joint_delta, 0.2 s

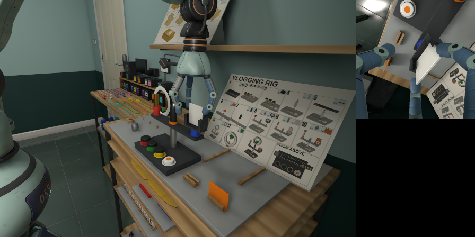R joints 4 19 96 0 59 -21, 478 -37 1035, -4 -1 -100, 96 29 -4, 65, tips 0 -40 147, 36 20 147, -35 20 146. Torso joints 279. Base. Camera 281 -512 1195, 30 89 -35, 95 -32 1

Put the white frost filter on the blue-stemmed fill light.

R500503504500493500485t500500500i487498497m512498497 B500500500
